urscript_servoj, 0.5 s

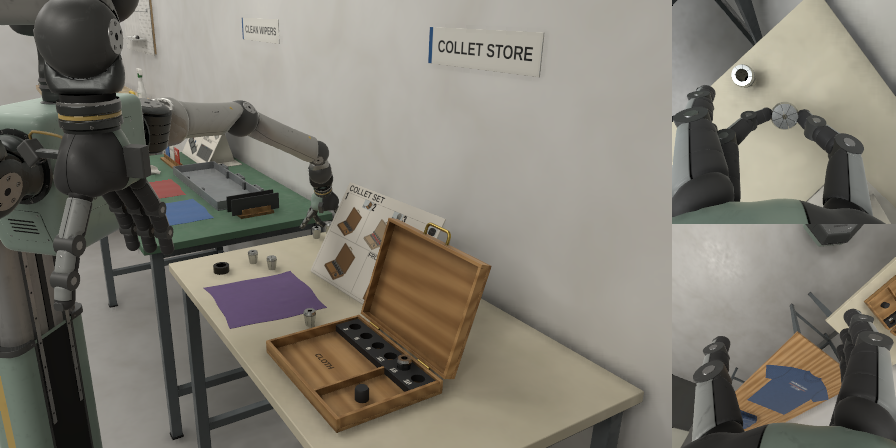R joints -16 147 12 83 -83 55 12, 480 -466 525, 0 0 -100, 0 100 0, 126, tips 0 -75 145, 23 74 147, 0 74 147, -23 74 147. L joints 75 80 -120 44 -44 4 -112, 306 907 77, -1 43 -90, 100 1 -1, 26, tips 0 23 145, 23 -82 144, 0 -21 146, -23 -89 140. Torso joints 829. Base. Camera 882 -982 788, -26 90 -34, 96 28 -1
servoj([-0.2849, 2.5578, 0.2179, 1.4569, -1.4505, 0.9518, 0.2154]) # right
rq_move(0) # right
set_thumb([0.000, -0.075, 0.145]) # right
set_index([0.023, 0.074, 0.147]) # right
set_middle([0.000, 0.074, 0.147]) # right
set_ring([-0.023, 0.074, 0.147]) # right
servoj([1.3146, 1.3936, -2.0924, 0.7684, -0.7639, 0.0772, -1.9621]) # left
rq_move(202) # left
set_thumb([0.000, 0.023, 0.145]) # left
set_index([0.023, -0.082, 0.144]) # left
set_middle([0.000, -0.021, 0.146]) # left
set_ring([-0.023, -0.089, 0.140]) # left
set_torso([0.829])
set_base([0.000, 0.000, 0.0000])

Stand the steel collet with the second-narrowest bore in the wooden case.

servoj([-0.2855, 2.5582, 0.2160, 1.4549, -1.4506, 0.9531, 0.2125]) # right
servoj([1.3301, 1.3979, -2.1021, 0.7783, -0.7670, 0.0710, -1.9617]) # left
rq_move(231) # left
set_thumb([0.000, 0.009, 0.140]) # left
set_index([0.023, -0.081, 0.144]) # left
set_middle([0.000, 0.001, 0.138]) # left
set_ring([-0.023, -0.090, 0.140]) # left
set_torso([0.831])
set_base([0.000, 0.000, -0.0002])
